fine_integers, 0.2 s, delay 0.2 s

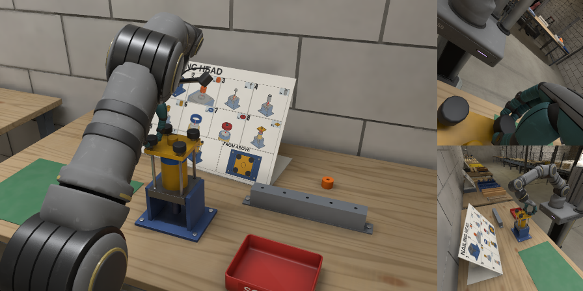R 462 142 223, 0 0 -100, -91 42 0, 21, tips 13 23 104, 20 56 105, 5 56 105. Base. Camera -174 -268 605, 82 33 -47, 38 -92 0
46185,14244,22254,-16859,26488,-34,2073,1282,2263,10415,2011,5562,10521,528,5630,10527,0,0,0

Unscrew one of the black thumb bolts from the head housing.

46231,14399,22291,-5063,31005,-69,2589,1278,1957,10423,2054,5881,10517,533,5904,10531,0,2,0
